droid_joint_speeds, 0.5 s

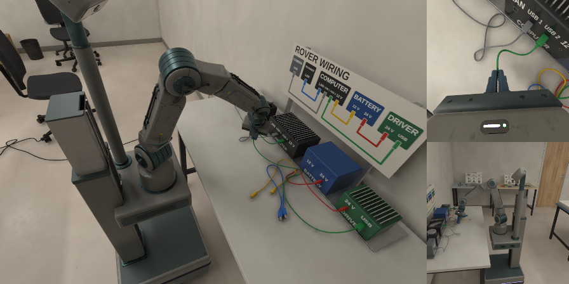R joints 59 18 57 119 2 36 -52, 512 -14 894, 26 26 -93, 70 -71 0, 3. Torso joints 385. Base. Camera 21 -631 1540, 31 67 -67, 92 -38 4

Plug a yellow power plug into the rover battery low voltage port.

[-0.98, 0.02, -0.67, 0.10, -0.41, -0.47, 1.32, 1.00, 0.000, 0.000, 0.000, 0.000]
